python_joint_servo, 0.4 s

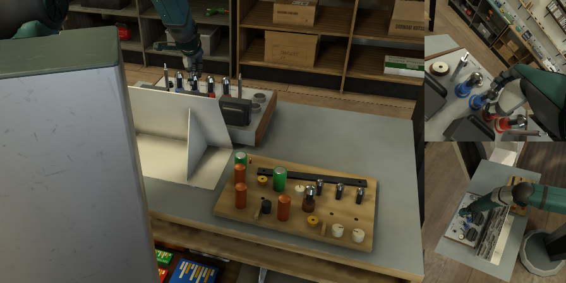R joints 26 84 57 1 0, 701 -299 154, 0 0 -100, 90 -44 0, 41, tips 15 19 124, 24 74 125, 6 75 125. Torso joints 935. Base. Camera -492 -138 767, 80 -14 -59, -20 -98 -3
arm.servo_j([0.457, 1.471, 0.995, 0.025, -0.005])
arm.gripper.move(0.041)
arm.move_thumb(0.015, 0.019, 0.124)
arm.move_index(0.024, 0.074, 0.125)
arm.move_middle(0.006, 0.075, 0.125)
torso.move(0.935)
base.move(0.000, 0.000, 0.000)

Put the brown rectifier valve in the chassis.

arm.servo_j([0.502, 1.298, 1.239, -0.040, 0.000])
arm.gripper.move(0.044)
arm.move_thumb(0.015, 0.017, 0.124)
arm.move_index(0.024, 0.076, 0.125)
arm.move_middle(0.006, 0.076, 0.125)
